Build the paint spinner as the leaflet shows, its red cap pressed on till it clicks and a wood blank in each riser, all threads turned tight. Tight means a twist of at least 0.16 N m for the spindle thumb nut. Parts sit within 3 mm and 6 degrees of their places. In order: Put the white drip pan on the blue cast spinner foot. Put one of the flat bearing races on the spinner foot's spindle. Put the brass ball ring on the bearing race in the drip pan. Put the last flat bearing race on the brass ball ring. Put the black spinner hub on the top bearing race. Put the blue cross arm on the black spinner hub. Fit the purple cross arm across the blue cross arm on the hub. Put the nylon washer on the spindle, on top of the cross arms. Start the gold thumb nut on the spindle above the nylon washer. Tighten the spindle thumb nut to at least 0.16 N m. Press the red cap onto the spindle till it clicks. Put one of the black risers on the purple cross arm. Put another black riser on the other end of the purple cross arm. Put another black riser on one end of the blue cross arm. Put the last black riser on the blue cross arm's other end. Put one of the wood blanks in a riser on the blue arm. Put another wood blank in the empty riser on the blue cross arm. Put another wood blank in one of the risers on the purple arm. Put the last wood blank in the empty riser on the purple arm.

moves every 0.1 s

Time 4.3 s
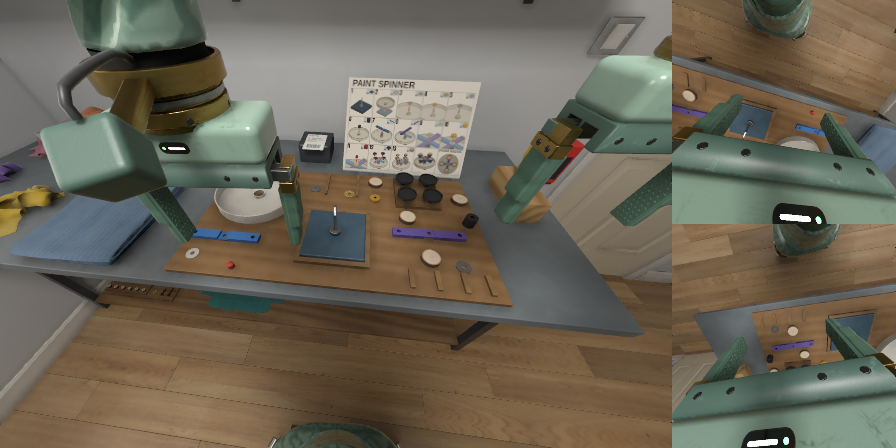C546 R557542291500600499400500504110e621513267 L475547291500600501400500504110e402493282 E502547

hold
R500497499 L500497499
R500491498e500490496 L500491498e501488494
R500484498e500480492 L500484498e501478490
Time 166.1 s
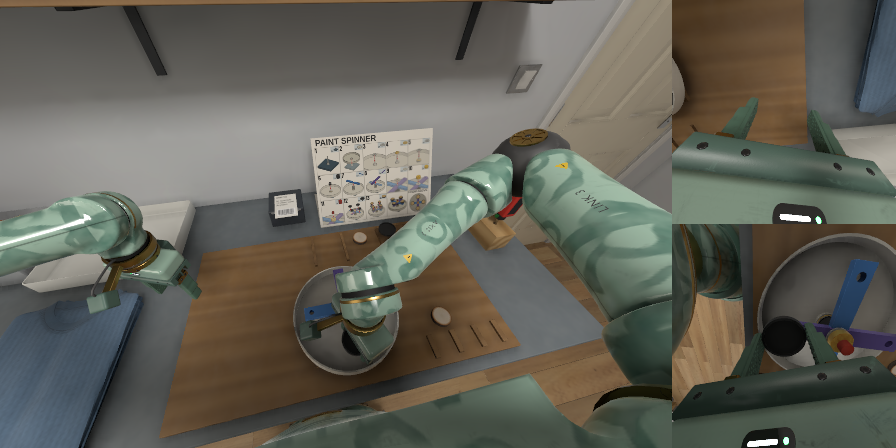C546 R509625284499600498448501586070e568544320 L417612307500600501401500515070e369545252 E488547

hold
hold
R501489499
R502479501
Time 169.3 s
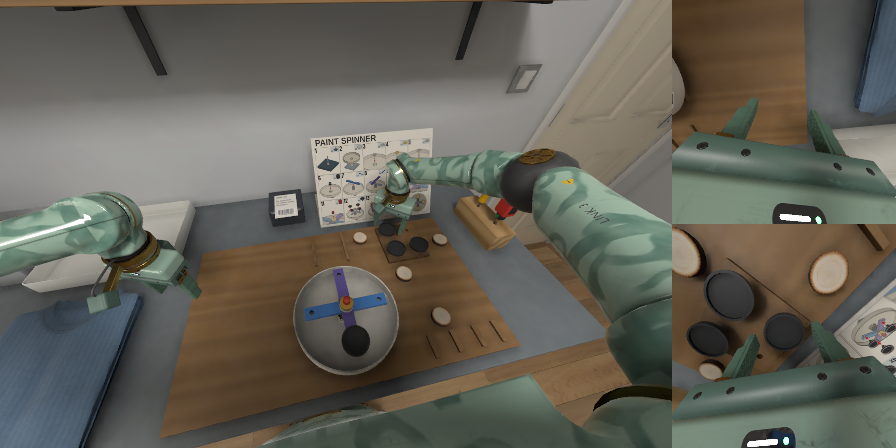C546 R543639374499600498413500549073e575551318 L417612307500600501401500515070e369545252 E488547

R500511499
R500505499
hold
R500500500
R500500500500499500470
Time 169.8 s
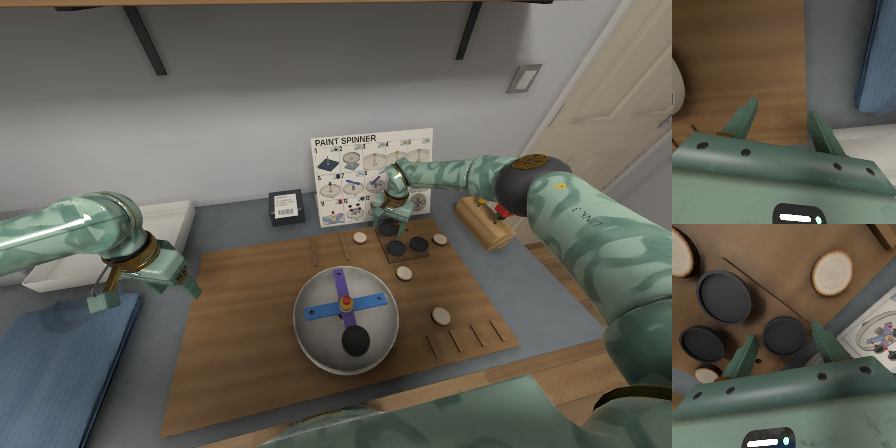C546 R542643373499600499413500549073e574553318 L417612307500600501401500515070e369545252 E488547

hold
hold
hold
hold
hold
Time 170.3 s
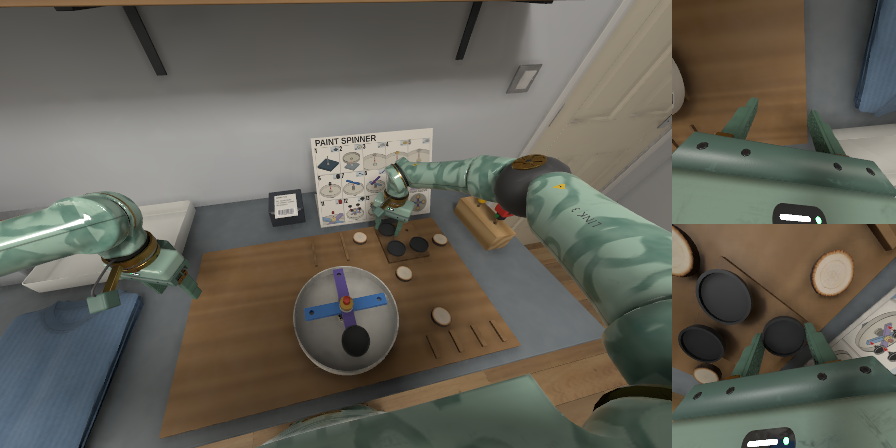C546 R542643373499600498412500548056e574553318 L417612307500600501401500515070e369545252 E488547

R500487499
R499474499
R497467494
R491465487500498500500
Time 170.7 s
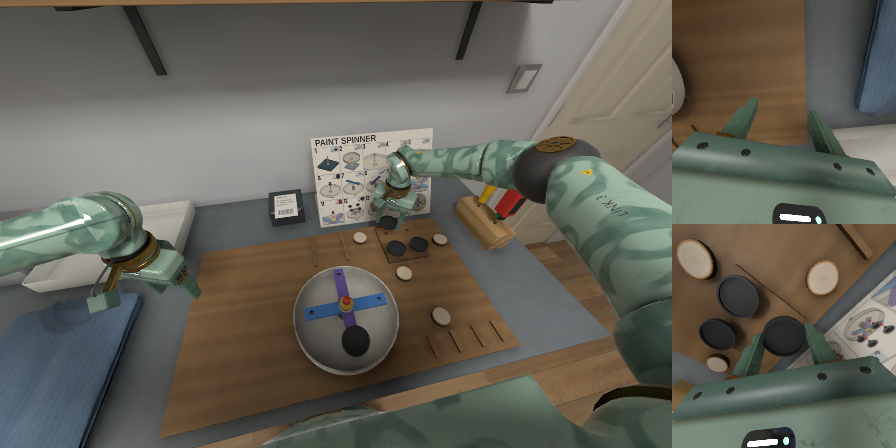C546 R541632372500600499412500548056e578546318 L417612307500600501401500515070e369545252 E488547

R482468477500495500500
R475472468499494500500
R470478462499493500500
R468483459499492500500
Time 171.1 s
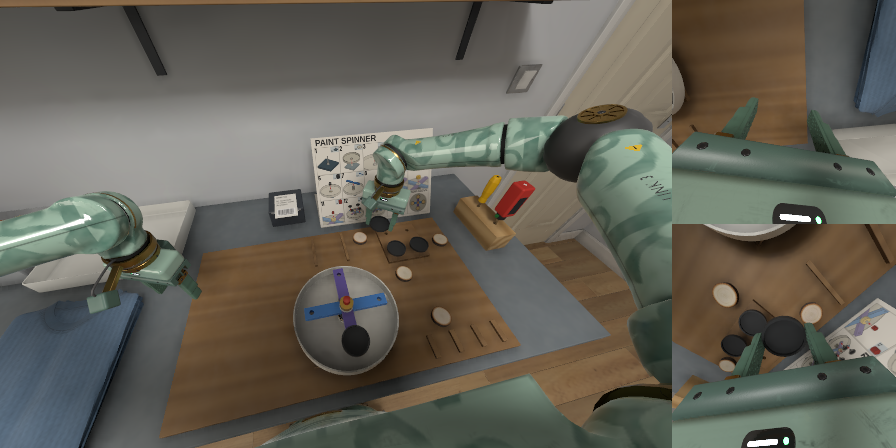C546 R530620358500600499408500539056e582536317 L417612307500600501401500515070e369545252 E488547

R468487458499492500500
R467490458499492500500
R466493458499491500500
R466494457499491500500
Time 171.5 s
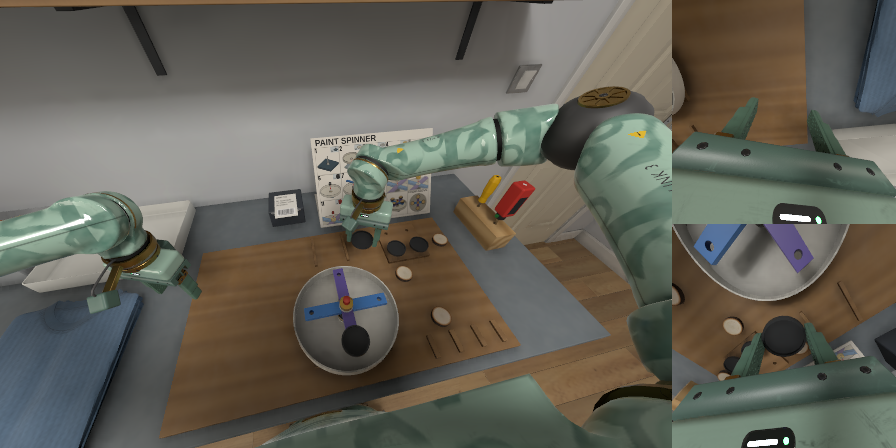C546 R515616339500600498404501526056e579532318 L417612307500600501401500515070e369545252 E488547

R467497458499492501500
R469500461499492501500
R476503470499494500500
R485505480500496500500
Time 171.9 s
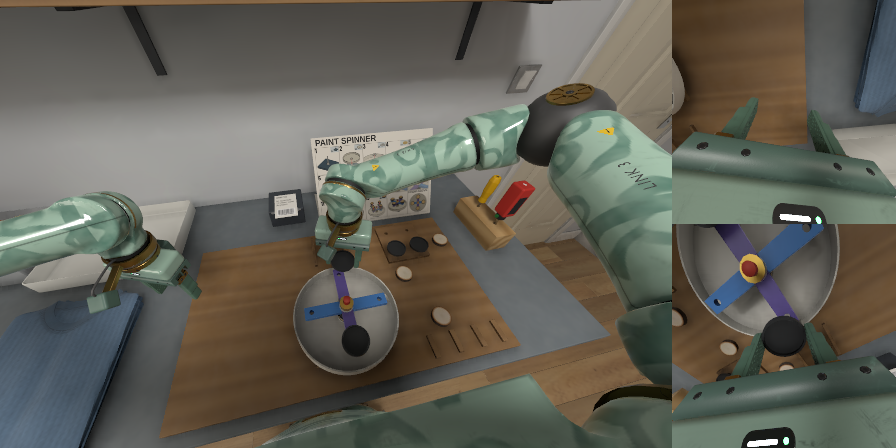C546 R503617324500600498401501517056e570531320 L417612307500600501401500515070e369545252 E488547

R493504490
hold
hold
hold
R500500500
